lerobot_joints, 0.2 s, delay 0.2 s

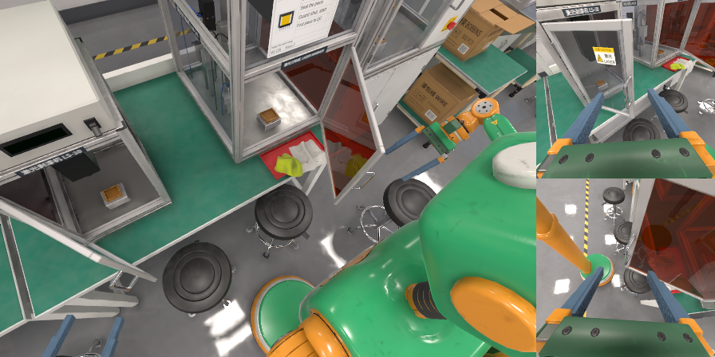R joints 95 102 -96 78 -50 97 -101, 255 -351 1054, 13 65 -75, 98 -18 1, 80. L joints -19 66 53 41 120 -100 88, 304 456 1068, 76 -54 -37, -57 -82 0, 80. Torso joints 876. Camera 176 216 1663, 33 -32 -89, -54 -84 10
{"right_j1.pos": 94.9, "right_j2.pos": 101.5, "right_j3.pos": -96.0, "right_j4.pos": 78.4, "right_j5.pos": -49.7, "right_j6.pos": 97.0, "right_j7.pos": -100.7, "right_grip.pos": 100, "left_j1.pos": -19.2, "left_j2.pos": 65.8, "left_j3.pos": 52.9, "left_j4.pos": 41.2, "left_j5.pos": 119.9, "left_j6.pos": -99.5, "left_j7.pos": 88.4, "left_grip.pos": 100, "t1.pos": 876.0}

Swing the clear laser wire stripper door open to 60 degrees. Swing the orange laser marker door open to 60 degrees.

{"right_j1.pos": 94.9, "right_j2.pos": 101.2, "right_j3.pos": -95.7, "right_j4.pos": 77.7, "right_j5.pos": -49.9, "right_j6.pos": 97.7, "right_j7.pos": -100.8, "right_grip.pos": 100, "left_j1.pos": -19.0, "left_j2.pos": 66.3, "left_j3.pos": 52.9, "left_j4.pos": 40.4, "left_j5.pos": 120.0, "left_j6.pos": -100.1, "left_j7.pos": 88.2, "left_grip.pos": 99, "t1.pos": 876.0}
